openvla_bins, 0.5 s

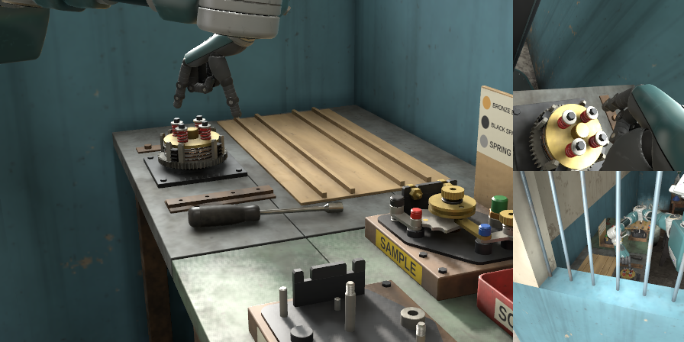R -87 -112 1249, -1 94 35, -89 -17 43, 72, tips 15 -12 123, 15 106 124, 6 44 75, -10 40 66, -22 40 60. Base. Camera 411, -3 -94 -33

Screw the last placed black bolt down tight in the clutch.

127 131 129 127 113 122 104 128 144 120 128 110 119 128 128 128 128 128 128 128 128 128 128 128 128
